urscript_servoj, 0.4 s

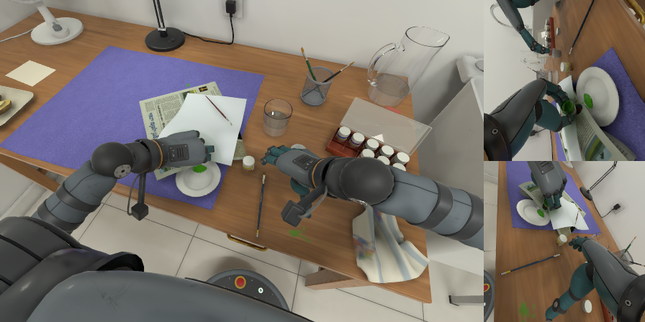R joints 65 40 -82 130 46 -66 41, 350 0 827, 0 0 -100, 64 77 0, 96, tips 15 -30 113, 21 123 113, 4 123 114, -13 124 111, -28 118 91. L joints -25 43 13 137 48 -54 -56, 377 238 814, 59 26 -77, -41 91 0, 22, tips 14 -28 124, 24 -66 126, 6 -63 126, -10 -42 59, -22 -40 53. Torso joints 655. Camera 118 23 1282, 50 17 -85, 32 -95 0
servoj([1.1367, 0.6996, -1.4337, 2.2606, 0.8087, -1.1564, 0.7171]) # right
rq_move(0) # right
set_thumb([0.015, -0.030, 0.113]) # right
set_index([0.021, 0.123, 0.113]) # right
set_middle([0.004, 0.123, 0.114]) # right
set_ring([-0.013, 0.124, 0.111]) # right
set_little([-0.028, 0.118, 0.091]) # right
servoj([-0.4372, 0.7570, 0.2257, 2.3849, 0.8457, -0.9501, -0.9773]) # left
rq_move(196) # left
set_thumb([0.014, -0.028, 0.124]) # left
set_index([0.024, -0.066, 0.126]) # left
set_middle([0.006, -0.063, 0.126]) # left
set_ring([-0.010, -0.042, 0.059]) # left
set_little([-0.022, -0.040, 0.053]) # left
set_torso([0.655])

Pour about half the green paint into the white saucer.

set_thumb([0.015, -0.030, 0.112]) # right
set_ring([-0.012, 0.124, 0.111]) # right
set_little([-0.029, 0.120, 0.090]) # right
rq_move(236) # left
set_thumb([0.015, -0.036, 0.123]) # left
set_index([0.023, -0.062, 0.125]) # left
set_middle([0.006, -0.060, 0.124]) # left
set_ring([-0.010, -0.042, 0.058]) # left
set_little([-0.021, -0.040, 0.054]) # left
